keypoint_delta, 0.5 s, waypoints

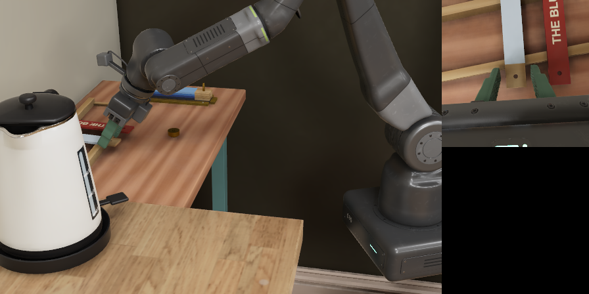R -242 587 1267, -50 85 16, 29 0 96, 46. Camera 620, -1 44 90, 100 2 0

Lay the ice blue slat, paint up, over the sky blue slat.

R499500500512500538489501461
